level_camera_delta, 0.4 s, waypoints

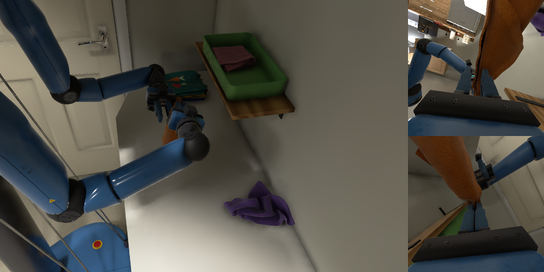R -32 601 740, -21 22 95, -92 -38 -12, 6. L -81 678 776, 26 11 -96, 94 18 28, 25. Base. Camera 1759, 5 70 72, 100 -7 0

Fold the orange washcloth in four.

R500500500500500500500 B500500500
